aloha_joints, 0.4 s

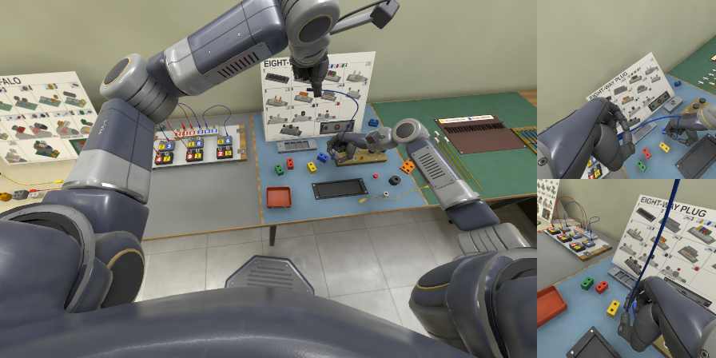R joints 58 58 -81 78 91 -62 -15, 522 -185 115, -24 39 -89, 85 52 0, 0, tips 18 34 106, 20 54 109, 7 43 65, -10 40 58, -21 40 52. L joints 6 93 -66 86 57 -94 76, 518 -75 374, 0 -22 -98, -100 0 0, 0, tips 18 -37 106, 20 -52 108, 6 -45 63, -10 -43 56, -22 -42 51. Torso joints 584. Base. Camera 100 4 665, 49 5 -87, 9 -100 0
[0.109, 1.627, -1.149, 1.496, 0.998, -1.640, 1.324, 0.00, 0.018, -0.037, 0.106, 0.020, -0.052, 0.108, 0.006, -0.045, 0.063, -0.010, -0.043, 0.056, -0.022, -0.042, 0.051, 1.019, 1.007, -1.412, 1.357, 1.596, -1.075, -0.256, 0.00, 0.018, 0.034, 0.106, 0.020, 0.054, 0.109, 0.007, 0.043, 0.065, -0.010, 0.040, 0.058, -0.021, 0.040, 0.052, 0.584, 0.000, 0.000, 0.000]

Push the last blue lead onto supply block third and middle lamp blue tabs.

[0.282, 1.389, -1.163, 1.687, 0.885, -1.431, 1.401, 0.00, 0.020, -0.044, 0.103, 0.021, -0.045, 0.103, 0.006, -0.045, 0.063, -0.010, -0.043, 0.056, -0.021, -0.041, 0.051, 1.034, 1.157, -1.374, 1.447, 1.609, -1.164, -0.123, 0.00, 0.018, 0.041, 0.103, 0.021, 0.047, 0.104, 0.007, 0.044, 0.063, -0.010, 0.041, 0.057, -0.021, 0.042, 0.051, 0.583, 0.000, 0.000, 0.000]
